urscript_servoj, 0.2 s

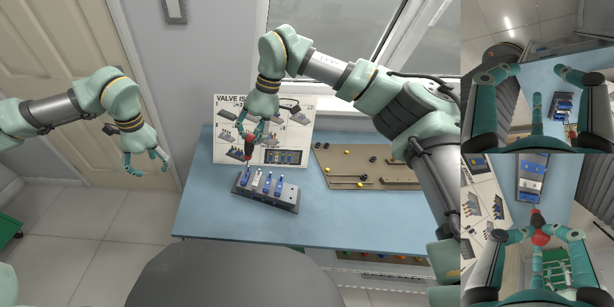R joints 95 17 -81 80 -117 117 61, 525 -25 1037, -11 15 -98, -81 56 18, 14, tips 0 -12 144, 14 9 145, -14 9 144. L joints 89 55 -82 116 -128 119 40, 440 274 980, 1 0 -100, 95 32 0, 63, tips 0 39 147, 34 -20 147, -34 -20 146. Torso joints 359. Base. Head 5 46. Camera 107 8 1395, 69 6 -72, 8 -100 0
servoj([1.6578, 0.2926, -1.4207, 1.3921, -2.0401, 2.0426, 1.0573]) # right
rq_move(229) # right
set_thumb([0.000, -0.012, 0.144]) # right
set_index([0.014, 0.009, 0.145]) # right
set_middle([-0.014, 0.009, 0.144]) # right
servoj([1.5610, 0.9648, -1.4369, 2.0274, -2.2311, 2.0730, 0.6898]) # left
rq_move(142) # left
set_thumb([0.000, 0.039, 0.147]) # left
set_index([0.034, -0.020, 0.147]) # left
set_middle([-0.034, -0.020, 0.146]) # left
set_torso([0.359])
set_base([0.000, 0.000, 0.0000])
set_head([0.0816, 0.7981])

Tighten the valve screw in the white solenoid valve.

servoj([1.6649, 0.2824, -1.4264, 1.3877, -2.0415, 2.0492, 1.0594]) # right
rq_move(255) # right
set_thumb([-0.001, -0.009, 0.142]) # right
set_index([-0.012, 0.003, 0.129]) # right
set_middle([0.011, 0.003, 0.130]) # right
set_middle([-0.034, -0.019, 0.146]) # left
set_base([0.000, 0.000, -0.0001])
